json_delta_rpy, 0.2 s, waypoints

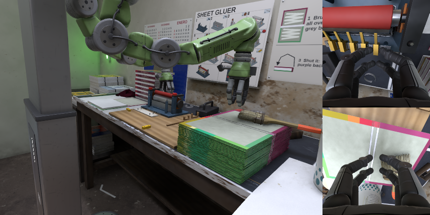R 448 -393 1037, 0 -1 -100, 98 22 0, 14, tips 18 -15 147, 18 15 147, -18 15 146, -18 -15 146. L 619 196 945, -3 -18 -98, -1 98 -18, 13, tips 18 14 146, 18 -15 147, -18 -9 144, -18 8 145. Base. Camera -251 -766 1185, 63 74 -25, 77 -64 5

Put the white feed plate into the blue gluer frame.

{"right": {"position": {"x": 0.0, "y": -0.2, "z": -0.1}, "thumb": {"thumb_x": 0.0, "thumb_y": 0.0, "thumb_z": -0.5}, "index": {"index_x": 0.0, "index_y": -0.1, "index_z": 0.0}, "middle": {"middle_x": 0.0, "middle_y": -0.4, "middle_z": 0.2}, "ring": {"ring_x": 0.0, "ring_y": 0.4, "ring_z": 0.2}}, "left": {"position": {"x": 0.2, "y": 0.3, "z": 24.4}, "grip": 0.22, "thumb": {"thumb_x": 0.0, "thumb_y": 11.0, "thumb_z": 0.0}, "index": {"index_x": 0.0, "index_y": -10.0, "index_z": 0.0}, "middle": {"middle_x": 0.0, "middle_y": -14.0, "middle_z": 1.0}, "ring": {"ring_x": 0.0, "ring_y": 15.0, "ring_z": 1.0}}, "base": {"forward": 0.1, "left": 0.0, "turn_left": 0.0}}
